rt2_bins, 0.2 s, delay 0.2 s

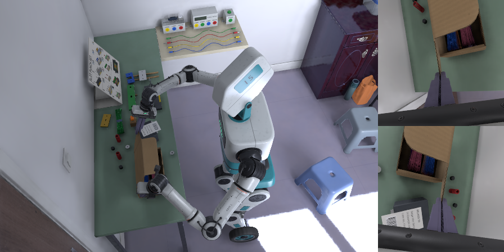R 587 -191 183, 39 27 -88, 90 8 43, 2. L 560 193 183, 42 -22 -88, -91 -5 -42, 2. Base. Camera 317 862 1673, -1 -58 -81, -100 8 -5

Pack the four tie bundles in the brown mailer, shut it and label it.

0 123 128 126 138 135 104 255 123 128 126 117 135 152 255 128 128 128
